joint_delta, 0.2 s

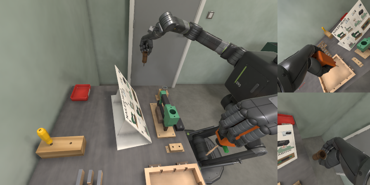R joints 109 32 -87 74 -118 102 -99, 610 -256 332, 0 0 -100, 70 -72 0, 29, tips 15 23 124, 21 69 126, 4 67 125, -13 62 121, -28 64 109. L joints 103 67 -53 106 86 -103 31, 422 347 417, -1 0 -100, -100 9 1, 36, tips 16 -21 124, 22 -71 125, 4 -72 126, -12 -65 122, -28 -68 109. Torso joints 286. Base. Camera 687 509 675, -6 -74 -67, -100 0 8

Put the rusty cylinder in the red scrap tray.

R500503500501500499499485t501511498i500492498m500497499r500500500l500500500 L503496500500500497503485t503459484i498527490m500514495r500500500l500500500 B500495503
